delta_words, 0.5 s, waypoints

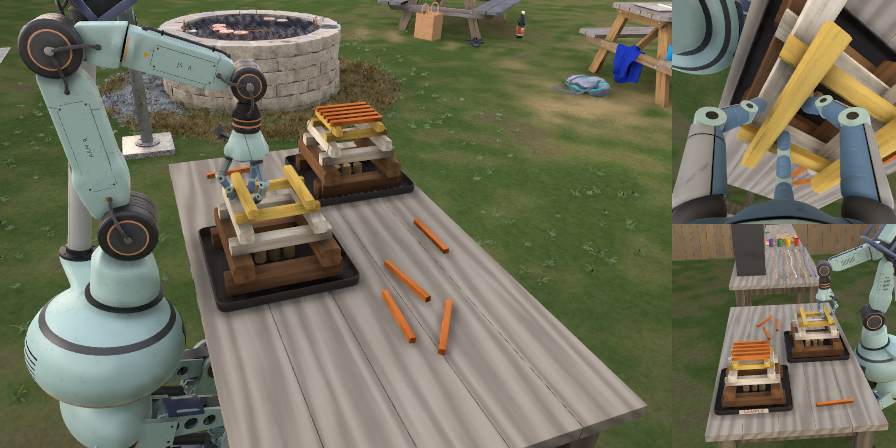R -192 567 1072, -7 100 -2, 94 7 34, 46, tips 0 -31 146, 27 15 147, -27 15 147. Base. Camera 763, 1 52 86, 100 -2 0

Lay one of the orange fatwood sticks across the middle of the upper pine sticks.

R right 20 up 39 away 10 close 15t500508499i492495498m508496498 B500500500
